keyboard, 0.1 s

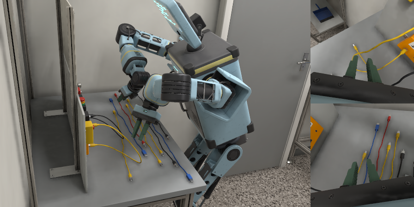R -130 732 1521, -48 77 42, 66 0 75, 24. L -26 701 1109, -33 77 -55, -87 -1 50, 24. Base. Camera 848, 3 44 90, 100 -7 0

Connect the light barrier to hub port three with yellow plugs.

R> d1 f6 w11 e6 L> d9 f12 s7 q4
